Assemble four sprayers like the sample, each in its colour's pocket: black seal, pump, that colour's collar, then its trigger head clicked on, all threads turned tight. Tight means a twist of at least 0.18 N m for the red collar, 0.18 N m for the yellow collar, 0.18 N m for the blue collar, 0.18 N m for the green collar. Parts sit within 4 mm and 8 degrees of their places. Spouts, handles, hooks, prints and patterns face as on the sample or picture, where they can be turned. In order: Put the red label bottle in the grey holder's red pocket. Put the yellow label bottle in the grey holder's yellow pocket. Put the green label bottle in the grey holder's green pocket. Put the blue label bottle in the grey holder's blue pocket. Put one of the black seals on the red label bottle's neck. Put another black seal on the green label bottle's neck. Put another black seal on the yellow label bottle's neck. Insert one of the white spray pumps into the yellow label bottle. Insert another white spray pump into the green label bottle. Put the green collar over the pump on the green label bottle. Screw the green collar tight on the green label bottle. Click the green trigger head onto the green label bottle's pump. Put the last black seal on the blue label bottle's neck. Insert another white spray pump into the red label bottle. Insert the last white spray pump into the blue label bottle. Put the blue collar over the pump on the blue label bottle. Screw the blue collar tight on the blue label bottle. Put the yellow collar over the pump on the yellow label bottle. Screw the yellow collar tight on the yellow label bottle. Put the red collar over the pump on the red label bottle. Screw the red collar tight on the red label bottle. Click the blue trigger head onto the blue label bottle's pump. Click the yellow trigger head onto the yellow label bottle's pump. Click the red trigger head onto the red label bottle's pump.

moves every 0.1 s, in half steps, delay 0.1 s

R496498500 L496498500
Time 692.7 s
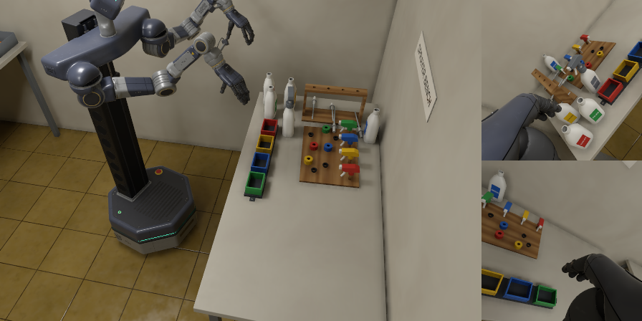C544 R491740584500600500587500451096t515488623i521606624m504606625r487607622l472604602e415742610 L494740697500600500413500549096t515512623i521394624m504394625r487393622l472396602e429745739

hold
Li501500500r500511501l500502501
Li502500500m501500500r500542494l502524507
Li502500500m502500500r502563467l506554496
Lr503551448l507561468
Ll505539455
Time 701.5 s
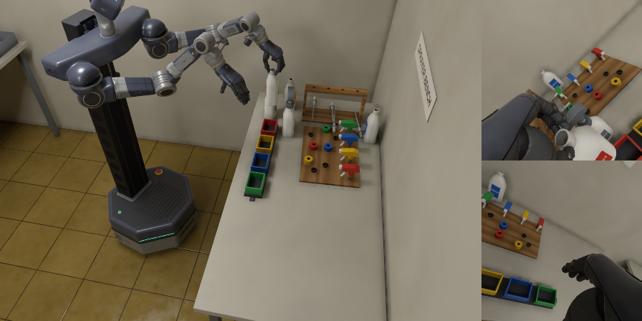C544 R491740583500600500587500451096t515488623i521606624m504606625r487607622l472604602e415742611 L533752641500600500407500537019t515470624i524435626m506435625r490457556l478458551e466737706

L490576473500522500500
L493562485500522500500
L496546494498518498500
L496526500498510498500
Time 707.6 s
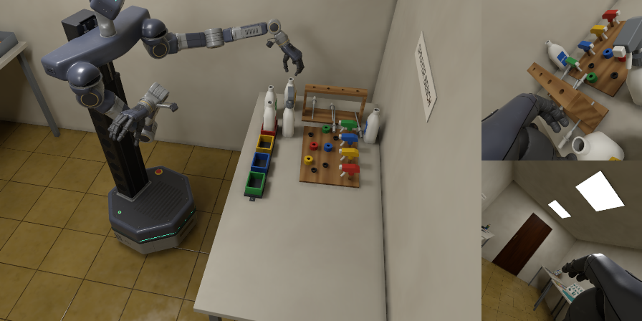C544 R398738516468564431473424441096t515488623i521606624m504606625r487607622l472604602e389792592 L560779686500600500413500549037t515479624i524426626m506427625r490460566l479461559e463743709

R494500500
hold
hold
hold
L496516498
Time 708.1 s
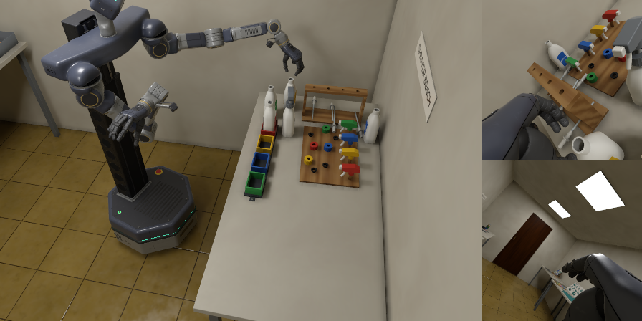C544 R397738516468564431473424441096t515488623i521606624m504606625r487607622l472604602e389792592 L560779686500600500413500549037t515479624i524426626m506427625r490460566l479461559e463743709

L496534498
R498500498 L496542500
L496542500
L496534500
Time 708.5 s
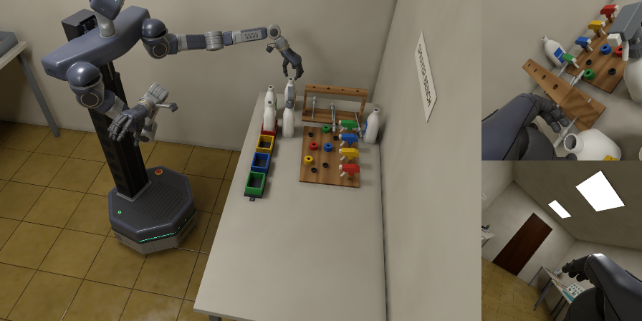C544 R397738515468564431473424441096t515488623i521606624m504606625r487607622l472604602e389792592 L560787686500600500413500549037t515479624i524426626m506427625r490460566l479461559e463747708

L496524500
L496512498
hold
hold
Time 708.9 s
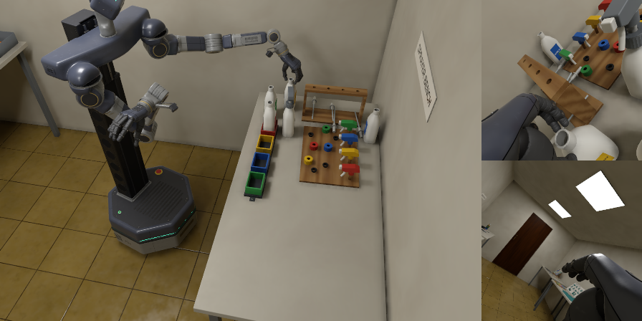C544 R397738515468565431473424441096t515488623i521606624m504606625r487607622l472604602e389792592 L560792686500600500413500549037t515479624i524426626m506427625r490460566l479461559e462750708

hold
Lt500492500i500509500m500508500
Lt500499500i500502500m500501500
Lt501494499i500503499m500502499r500500499l500500499
Lt500496500i500506500m500505500r499500500l501500500
Lt500497500i500505500m500504500
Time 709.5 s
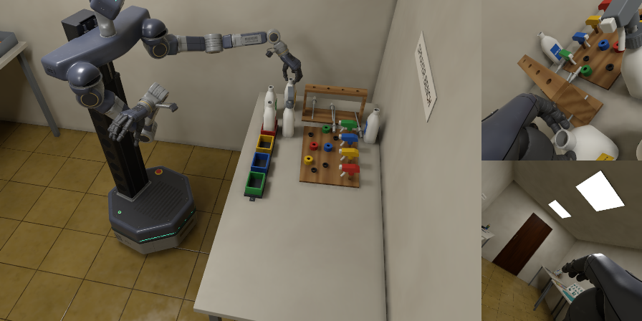C544 R397738515468564431473424441096t515488623i521606624m504606625r487607622l472604602e389792592 L560792686500600500413500549030t515476624i524430625m506430625r490460566l478461559e462750708

Lt500498501i500504500m500504501r500500501l500500501
Lm500504500
Lt500497499i500503499m500501499r500500499
Lt501493498i499505499m500502499r500500497l501500497
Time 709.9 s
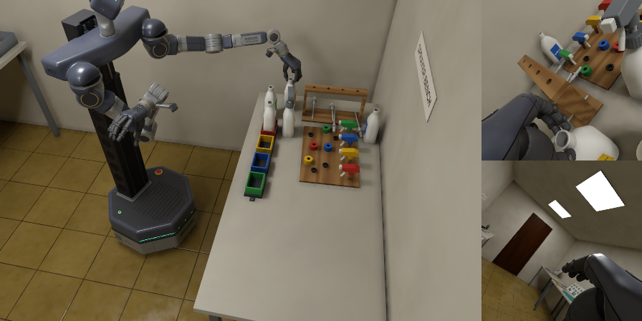C544 R397738515468564431473424441096t515488623i521606624m504606625r487607622l472604602e389792592 L560792686500600500413500549022t515473625i524435625m506435625r490460566l478461560e462750708

hold
Lt500493498i499505499m500503499r500500497
Lr500500497l501500498
Lm500503499r500500497l501500498
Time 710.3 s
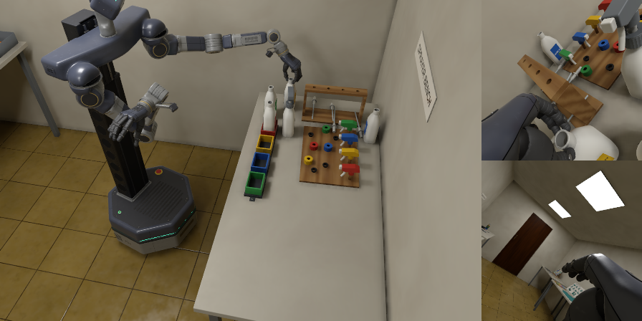C544 R397738515468564431473424441096t515488623i521606624m504606625r487607622l472604602e389792592 L560792686500600500413500549020t515471624i524436625m506436625r490460563l479461557e462750708

Lr500500497l500500498
Lt501493499r500500497l500500498
hold
Lr500499498l500499498
Le505508488
